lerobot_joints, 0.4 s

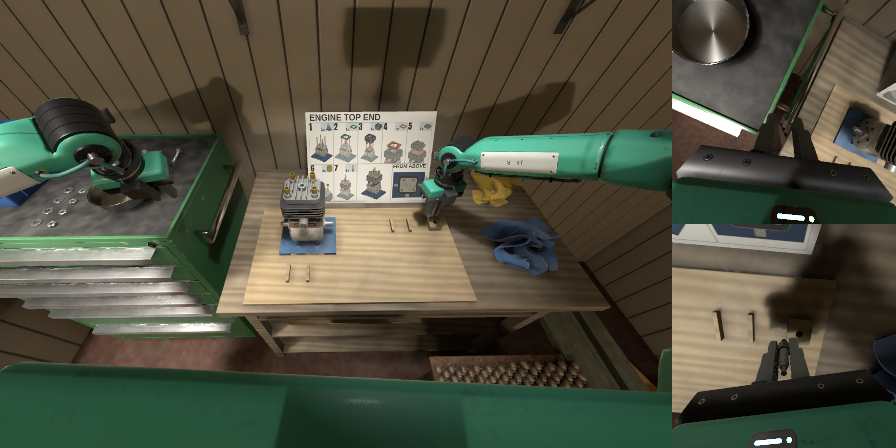R joints 99 38 -123 86 -80 63 26, 652 -271 82, 0 0 -100, 30 -95 0, 15. L joints 103 78 -97 127 -107 84 69, 511 399 266, 39 13 -91, 33 -94 0, 23. Torso joints 655. Base. Head 2 50. Camera 131 4 641, 64 3 -77, 4 -100 0
{"right_j1.pos": 98.7, "right_j2.pos": 38.3, "right_j3.pos": -122.6, "right_j4.pos": 85.8, "right_j5.pos": -80.4, "right_j6.pos": 63.5, "right_j7.pos": 25.6, "right_grip.pos": 13, "left_j1.pos": 103.2, "left_j2.pos": 78.1, "left_j3.pos": -97.0, "left_j4.pos": 127.2, "left_j5.pos": -106.9, "left_j6.pos": 83.8, "left_j7.pos": 68.8, "left_grip.pos": 21, "t1.pos": 655.2, "forward.pos": 0.0, "left.pos": 0.0, "turn_left.pos": 0.0, "pan.pos": 2.4, "tilt.pos": 50.3}

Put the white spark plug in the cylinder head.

{"right_j1.pos": 101.2, "right_j2.pos": 33.4, "right_j3.pos": -118.6, "right_j4.pos": 88.9, "right_j5.pos": -79.8, "right_j6.pos": 68.1, "right_j7.pos": -8.3, "right_grip.pos": 0, "left_j1.pos": 103.1, "left_j2.pos": 78.1, "left_j3.pos": -97.1, "left_j4.pos": 127.2, "left_j5.pos": -107.0, "left_j6.pos": 83.7, "left_j7.pos": 68.9, "left_grip.pos": 21, "t1.pos": 655.8, "forward.pos": 0.0, "left.pos": 0.0, "turn_left.pos": 0.0, "pan.pos": 2.4, "tilt.pos": 50.3}
